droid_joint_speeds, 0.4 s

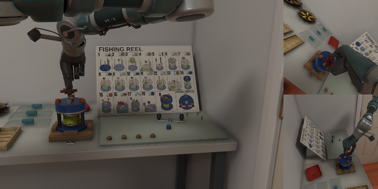R joints 96 74 -108 127 -125 53 -126, 478 -212 160, 0 1 -100, 98 21 0, 11, tips 15 29 124, 15 66 125, 6 45 62, -10 42 56, -22 42 51. Torso joints 772. Base. Camera -369 -321 361, 96 -14 -26, -14 -99 1

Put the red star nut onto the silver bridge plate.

[-0.06, -0.01, -0.02, -0.02, -0.07, -0.04, 0.03, 1.00, 0.000, 0.000, 0.000, 0.000, 0.000, 0.000, 0.000, 0.000, 0.000, 0.000, 0.000, 0.000, 0.000, 0.000, 0.000, 0.000, 0.000, 0.000, 0.000]
